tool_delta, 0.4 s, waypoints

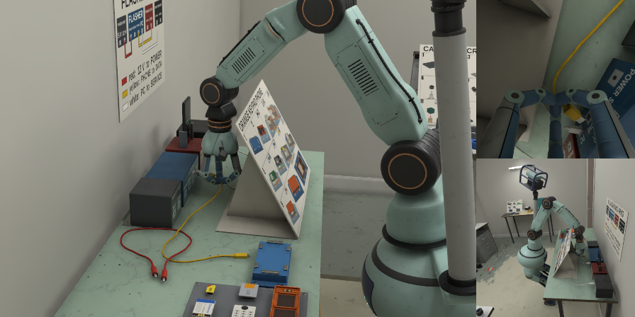R -32 631 1461, 2 100 4, -92 0 40, 0, tips 0 -6 132, 5 4 132, -6 3 131. Base. Camera 1472, 1 36 93, 100 -2 0

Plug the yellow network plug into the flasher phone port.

R473508509503499452510t500515488i480488481m518490482 B500500500
